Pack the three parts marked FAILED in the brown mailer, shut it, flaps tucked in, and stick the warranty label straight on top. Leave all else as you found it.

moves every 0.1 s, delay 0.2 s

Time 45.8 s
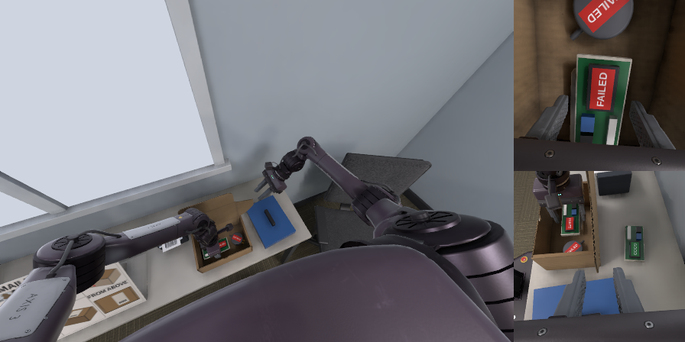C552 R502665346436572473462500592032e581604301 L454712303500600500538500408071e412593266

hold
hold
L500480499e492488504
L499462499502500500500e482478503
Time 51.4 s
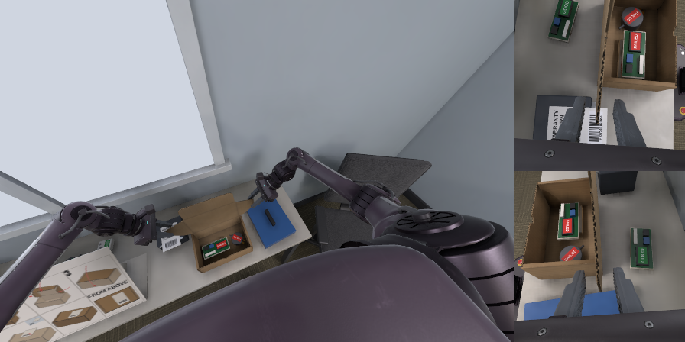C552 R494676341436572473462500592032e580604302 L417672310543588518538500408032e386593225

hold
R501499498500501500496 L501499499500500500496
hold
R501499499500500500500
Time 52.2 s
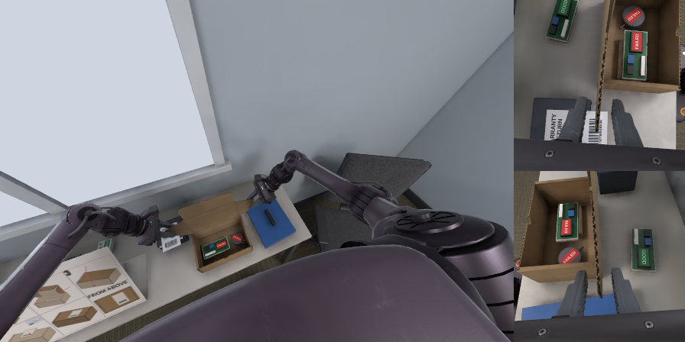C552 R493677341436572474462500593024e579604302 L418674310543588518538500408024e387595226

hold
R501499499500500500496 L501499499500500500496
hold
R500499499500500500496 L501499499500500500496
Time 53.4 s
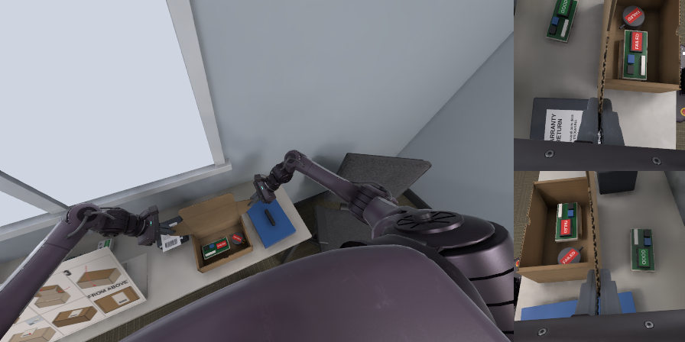C552 R492677341436572474462500593003e579604302 L418674310543588518538500408003e387595226

R504500489500518501500 L506499490501482500500
R503500489500519501500 L507499490500481500500
R502500490500519500500 L506499492500481500505
R501500491500519500500 L506499494500482500500
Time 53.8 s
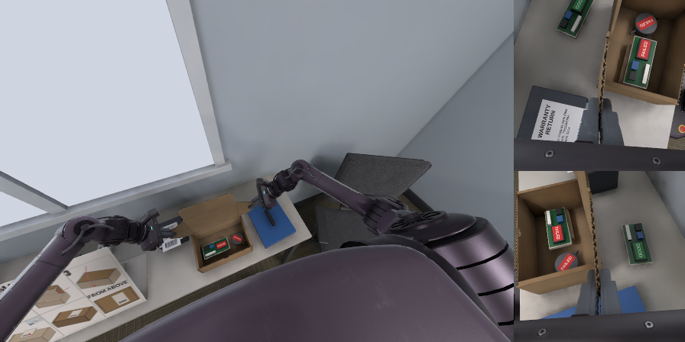C552 R493677338431572489483500599003e587607293 L419674307538588527558501418002e387595218

R500500491500519500500 L506499494500482500500
R499500491500518500500 L507499494500481499500
R499500490500518500500 L508499494500481500500
R499500490500518500500 L508499494500482500500
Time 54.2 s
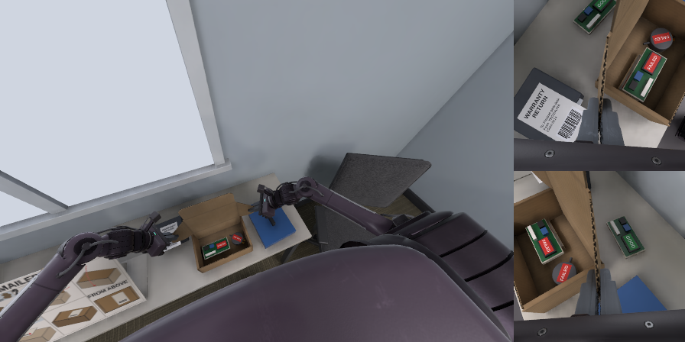C552 R493677334431572509512499599003e594608280 L422674305529588537578501438002e387595208

R498500490500518500500 L508500495500482499500
R497500491500519500500 L509500496500482499500
R496500492500519501500 L509499496500482500500
R495500492500518501500 L509499496500482500500
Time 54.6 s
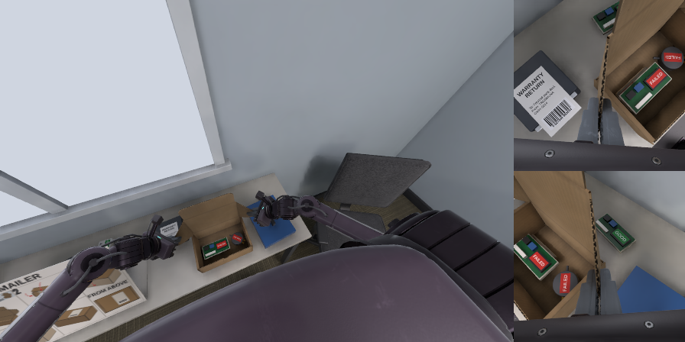C552 R492677331436572528539499592003e597610268 L425674303518588544593500462002e388596202

R495500492500518500500 L510500497500482500500
R495500492500518500500 L510500498500482500500
R494500493501518501500 L510500499501482499500
R494500493501518501500 L510500499501482500500
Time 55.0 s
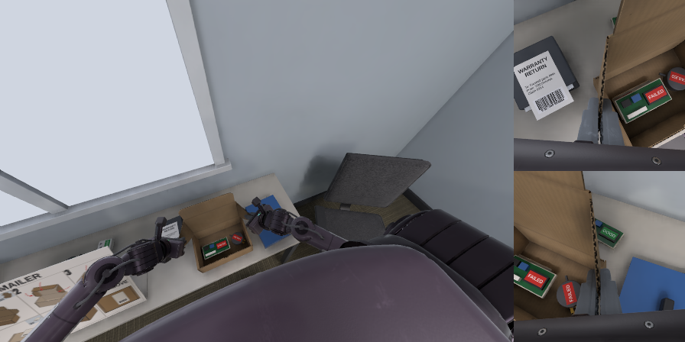C552 R490677328447572545564499577003e593613256 L429674302504588547599501490002e392599199

R494500493501518501500 L510499499500482500500
R493500494501518501500 L510500500501482499500
R493501494501518502500 L510500501502482500500e507508508
R493501494502518502500 L511500501502482500500e503505514
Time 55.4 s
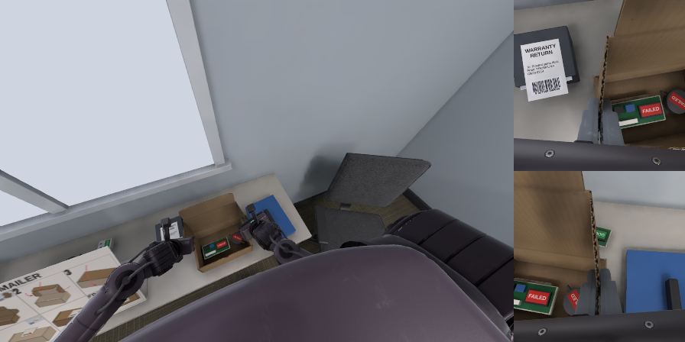C552 R488677325461571559583499556003e584618247 L433674302491587548598501518002e397605199

R494501494503517502500 L511501501504483500500
R494502494505516503500 L511502500505484500500
R497504494507512505500 L511504497508489501500
R500506493509507505500 L509505494510493503500e491494533
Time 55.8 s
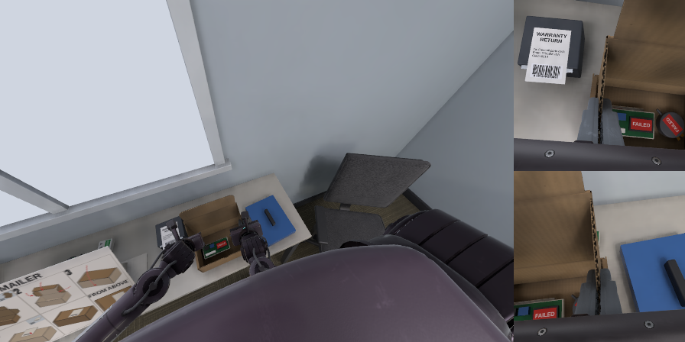C552 R485678322477568570595500532003e570622240 L437675303477585547590500544002e398607205

R501507492511504506500 L507507492512496504500e498499532
R504509491514501506500 L507509490514499505500e507505528
R505511491516499506500 L506511488515501507500e515511520
R505512491517498506500 L505513488516502508500e522518505
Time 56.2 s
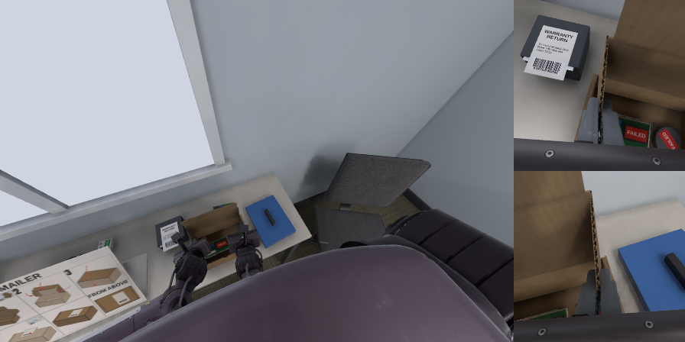C552 R484681319480554582598504521003e565622236 L439678300468575558585496553002e395605219

R505513493517497506500 L504513489516502508500e526522489
R505513494517496505500 L503514490516503508500e527522479
R506514495517496504500 L502514491515504509500e527519477
R505514496517496503500 L501514491514505510500e528517478
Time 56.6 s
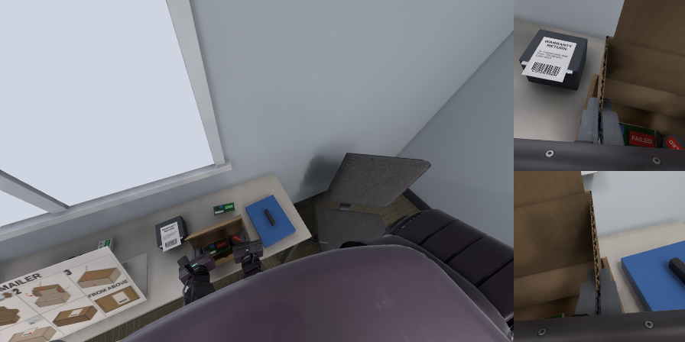C552 R486686316473529592596507527003e564622237 L440684296462554575587493549002e404612222

R505512497514496502500 L501513492512505509500e526513482
R503507498508498501500 L501507495507503505500e516507490
hold
L502500499
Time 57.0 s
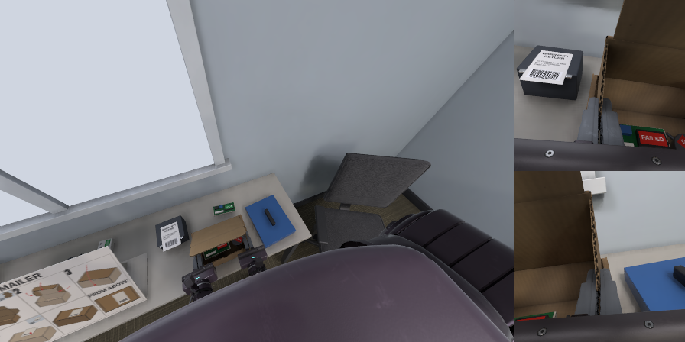C552 R488692315465505594594504535003e554624240 L440689293462533586591496541002e415619214

L502500499500500500500
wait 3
R502500500
hold
hold
